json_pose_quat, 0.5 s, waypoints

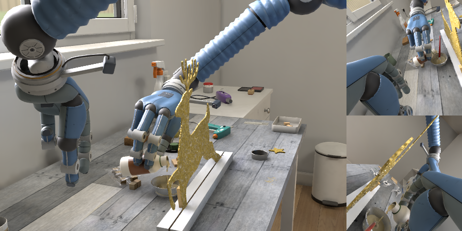R 793 161 87, 14 50 -86, -8 87 49, 43, tips 26 39 198, 42 107 199, 11 108 199, -19 69 90. L 840 402 147, 0 0 -100, -50 87 0, 34, tips 26 -44 198, 42 -105 200, 11 -105 199, -18 -65 106. Camera 352 996 441, 39 -89 -24, -92 -40 -1
{"right": {"position": [0.793, 0.161, 0.087], "rotation": [0.076, -0.022, 0.964, 0.255], "gripper": 0.043, "thumb": [0.026, 0.039, 0.198], "index": [0.042, 0.107, 0.199], "middle": [0.011, 0.108, 0.199], "ring": [-0.019, 0.069, 0.090]}, "left": {"position": [0.840, 0.402, 0.147], "rotation": [0.000, 0.259, -0.966, -0.002], "gripper": 0.034, "thumb": [0.026, -0.044, 0.198], "index": [0.042, -0.105, 0.200], "middle": [0.011, -0.105, 0.199], "ring": [-0.018, -0.065, 0.106]}}

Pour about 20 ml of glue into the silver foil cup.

{"right": {"position": [0.794, 0.154, 0.096], "rotation": [-0.083, 0.107, 0.956, 0.260], "gripper": 0.028, "thumb": [0.030, 0.083, 0.184], "index": [0.040, 0.085, 0.193], "middle": [0.010, 0.090, 0.192]}, "left": {"gripper": 0.035, "ring": [-0.018, -0.064, 0.106]}}
